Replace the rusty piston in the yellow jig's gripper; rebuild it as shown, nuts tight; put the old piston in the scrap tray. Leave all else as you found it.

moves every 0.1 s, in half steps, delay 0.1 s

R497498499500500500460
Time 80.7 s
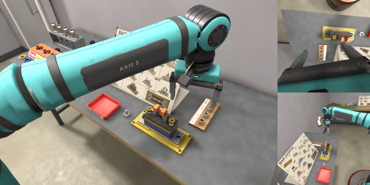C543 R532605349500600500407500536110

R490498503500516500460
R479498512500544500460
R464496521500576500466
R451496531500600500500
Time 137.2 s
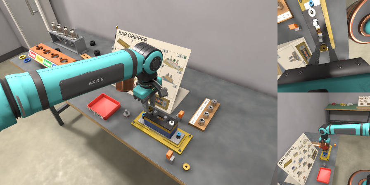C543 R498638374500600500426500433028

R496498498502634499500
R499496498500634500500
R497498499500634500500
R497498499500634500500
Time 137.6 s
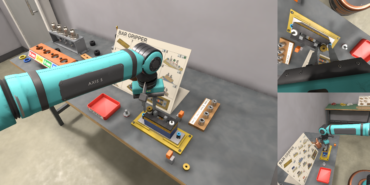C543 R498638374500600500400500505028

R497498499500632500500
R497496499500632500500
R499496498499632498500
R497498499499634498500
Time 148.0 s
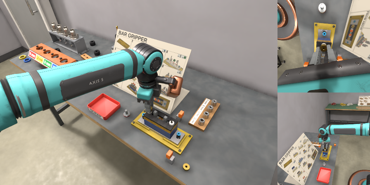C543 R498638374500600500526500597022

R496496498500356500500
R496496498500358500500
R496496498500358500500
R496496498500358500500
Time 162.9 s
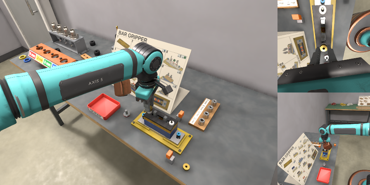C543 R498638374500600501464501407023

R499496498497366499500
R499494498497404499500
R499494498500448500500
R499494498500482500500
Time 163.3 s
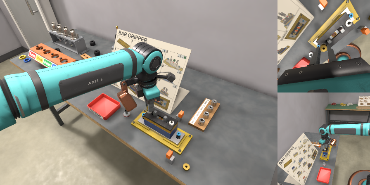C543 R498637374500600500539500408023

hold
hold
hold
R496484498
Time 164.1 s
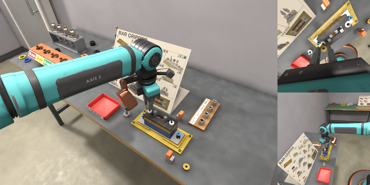C543 R497634373500600500536500407023

R463492485500610500500
R462500483500616500500
R461504481500618500500
R461506481500620500500
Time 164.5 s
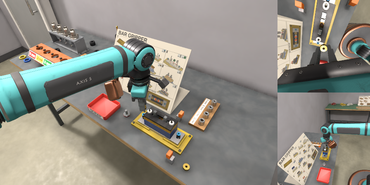C543 R491633371500600500473500404023

R462510483500620500500
R462514483500620500500
R462518483502620499500
R461526481502618499500
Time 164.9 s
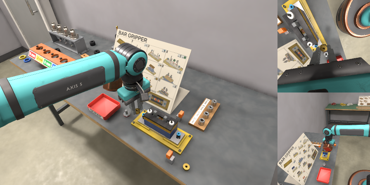C543 R485635368500600500417500444023

R460532484502618499500
R459544482500618500500
R462558483500616500500
R467578484500604500500
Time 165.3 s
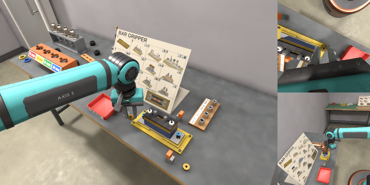C543 R479641366500600500401500510023

R473592486500586500500
R480590491500558500500
R487578494500532500500
R493556497502514499500
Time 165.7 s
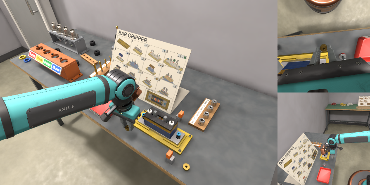C543 R475656364500600500416500554023

R496536498
R499516498
R499506498
hold
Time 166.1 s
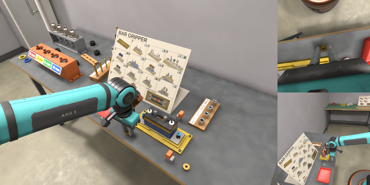C543 R474663364500600500418500558023

hold
hold
R499498498500500500513
hold
hold
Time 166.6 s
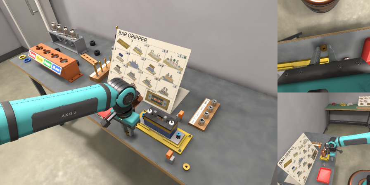C543 R474663364500600500418500557031

hold
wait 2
R497480499
R500460500500498500500
R507426503500490500500
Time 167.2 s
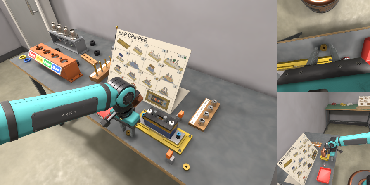C543 R474662364500600500418500557036

R518400508500478500500
R538386517500454500500
R559390525500428500496
R579412535500404500500
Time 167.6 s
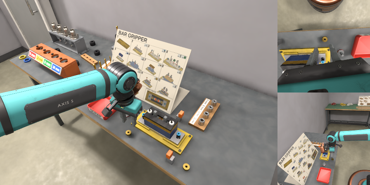C543 R478646365500600501410500543036

R592438541500390500500
R591466539500394500500
R578486533499408498500
R552514520499438498500
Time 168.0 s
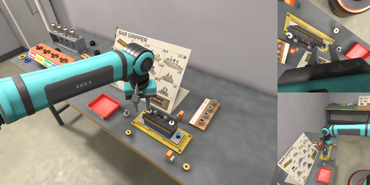C543 R493636372500600501401500484032

R527534510499466498500
R509542504500486500500
R501534502
hold
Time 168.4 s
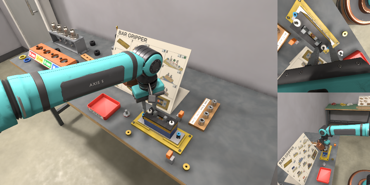C543 R498641374500600500407500464032

R497508499500500500468
hold
hold
hold
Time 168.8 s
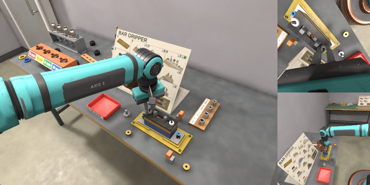C543 R498643374500600500407500464017

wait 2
R499484498
R497468499
R492444498500504500500
R481430500500510500500
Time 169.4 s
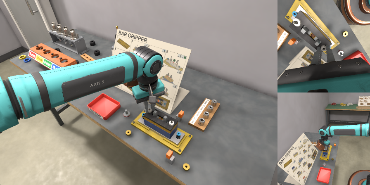C543 R498640374500600500407500464017

R465436500500522500500
R447454501500534500500
R437476500500542500500
R433492500500544500500
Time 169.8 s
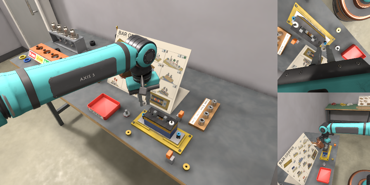C543 R492631374500600500403500477017

R431502501500544500500
R431510501500544500500
R431516501500546500500
R431522501500546500500
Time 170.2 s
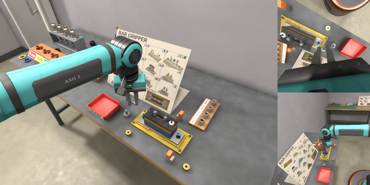C543 R481631375500600500400500503017

R431532501502546499500
R431546501502544499500
R434566502502542499500
R438588502501540502500
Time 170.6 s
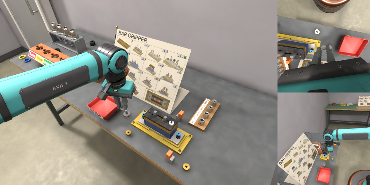C543 R470638375501600500404501529017

R452602501501532502500
R465606500501524502500
R478594499
R487578498500508500500
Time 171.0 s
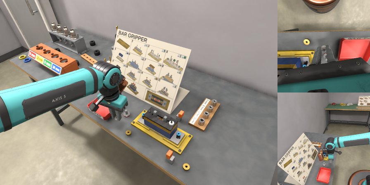C543 R462655376500600500411500546017

R495554499
R496536498
R499518498
hold
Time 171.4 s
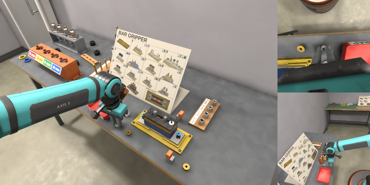C543 R461665376500600500412500548017

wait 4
R500500500
hold
hold
R499500498502500499515
hold
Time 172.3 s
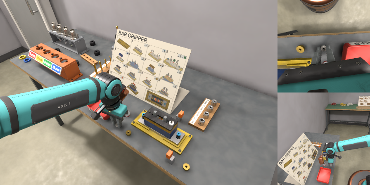C543 R461665376500600500412500548020

hold
hold
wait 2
R499482498
R501464497
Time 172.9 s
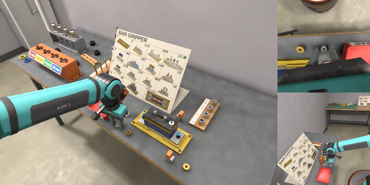C543 R461665376500600500412500548032

R505432497500496500500
R511404496500494500500
R527386491500488500500
R542384484500482500500
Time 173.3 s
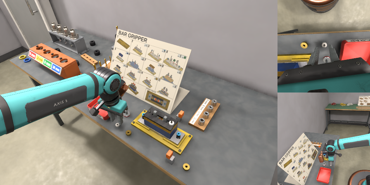C543 R462656376500600500412500547032

R566396477498472501500
R584414473498464501500
R597436468498458501500
R602456467500454500500
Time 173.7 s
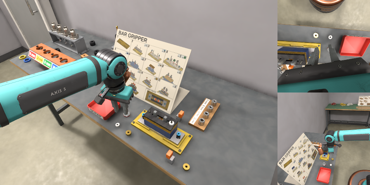C543 R472638373500600500406500534032

R602474465499454498500
R605488465499454498500
R605494465499454498500
R605498465499454498500
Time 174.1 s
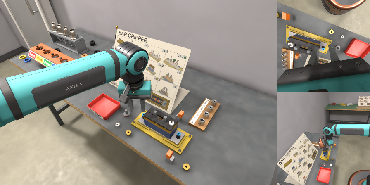C543 R489633367500600500400500508032

R602498465499454498500
R602500465499456498500
R595506469500458500500
R584516473500464500500
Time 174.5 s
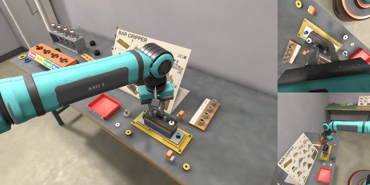C543 R507633362500600500402500481032

R556536481499474498500
R531550489499486498500
R510548494
R501536497
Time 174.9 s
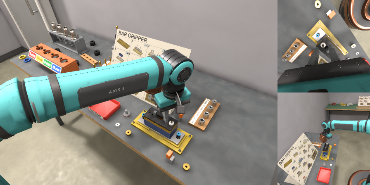C543 R518638358500600500407500464032

R499518498
hold
hold
hold
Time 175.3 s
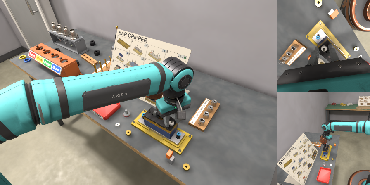C543 R519643358500600500407500464032

R497498499500500500468
hold
hold
hold
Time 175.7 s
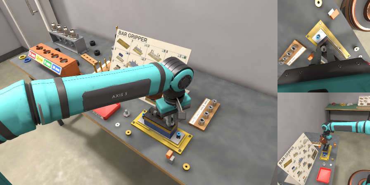C543 R519643358500600500407500464017

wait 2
R497484499
R499468498
R502448499
R508438498502498499500
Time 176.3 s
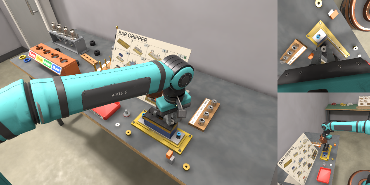C543 R519640358500600500407500464017

R534448498502496499500
R562468498500492500500
R594492498500488500500
R612510496499484498500
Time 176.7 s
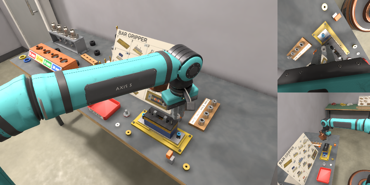C543 R526633358500600500408500461017

R618528495499484498500
R614546495499484498500
R598570497499486498500
R582588498500488500500
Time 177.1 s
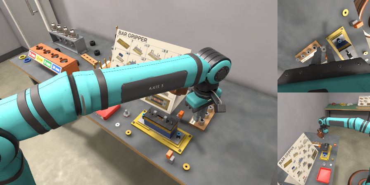C543 R545638357500600500412500452017

R559600497
R538602498502494499500
R520592498
R508574498501498497500
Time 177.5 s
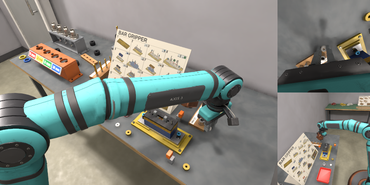C543 R556655357499600500414499448017

R502552499
R500534500
R498516501
R497506499
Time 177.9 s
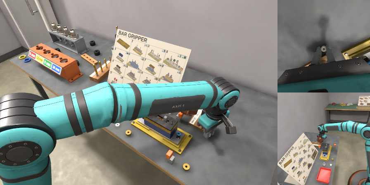C543 R556665357500600500415500448017

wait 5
R497496499
hold
hold
R497496499500500500515
hold
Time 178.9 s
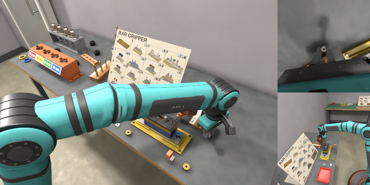C543 R556665357500600500415500448017

hold
hold
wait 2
R497482499
R496464498
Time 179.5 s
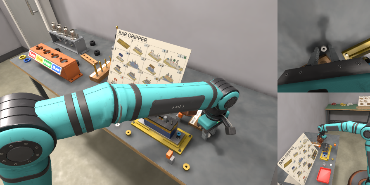C543 R556665357500600500415500448032

R493430500
R485402502500498500500
R470384504500494500500
R453380507500490500500
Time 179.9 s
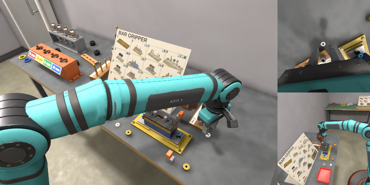C543 R555654357500600500415500447032

R429390510500486500500
R410406514500482500540
R392428518500478500500
R380450521500474500500
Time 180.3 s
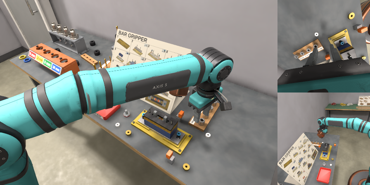C543 R543636359500600500420500440051

R371470521500474500500
R369484522500474500500
R373498522501474502500
R386512519501476502500
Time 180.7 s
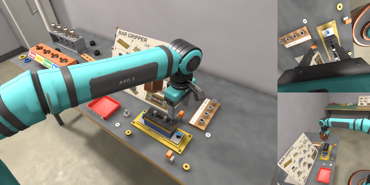C543 R522631363501600500430501429072

R415540513501482502500
R444566508
R474580504
R487574501500498500500
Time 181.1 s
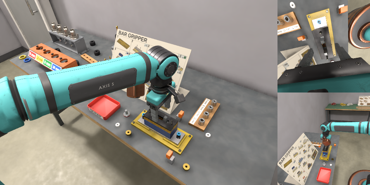C543 R509639366500600500437500422072

R495554499
R497534499
R497518499
hold
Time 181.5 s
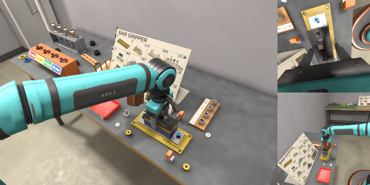C543 R508648366500600500438500422072

hold
hold
R499496498500500500460
R499496498500500500460
R499498498500500500460
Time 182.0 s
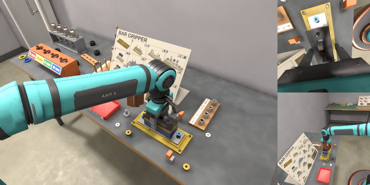C543 R508649366500600500438500422066

R497498499500500500490
R497498499500500500490
R497498499500500500490
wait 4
R497484499
R497470499
R497450499
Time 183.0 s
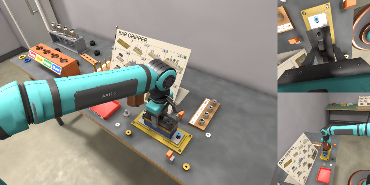C543 R508649366500600500437500422056

R498438497
R498430497
R503432493
R523446479
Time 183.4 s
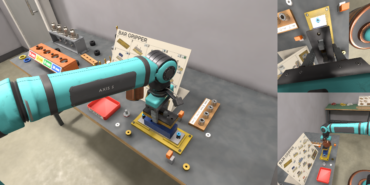C543 R508639366500600500437500422056

R548466460
R574484440
R590492425
R600496417
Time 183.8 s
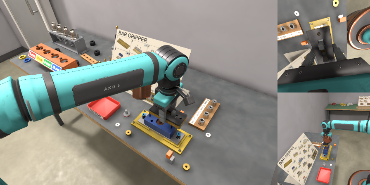C543 R517634359500600500438500422056

R602500414
R602512414
R600528417
R590554425
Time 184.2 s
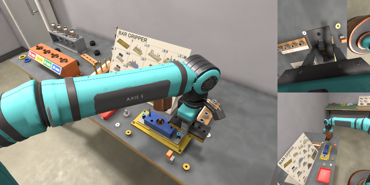C543 R534636345500600501438500422056

R578576435
R556594450
R538602466
R521596481
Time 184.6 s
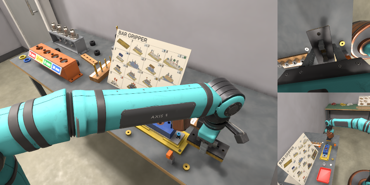C543 R547649335500600500437500422056

R508580490
R502556496
R499534498
R499516498
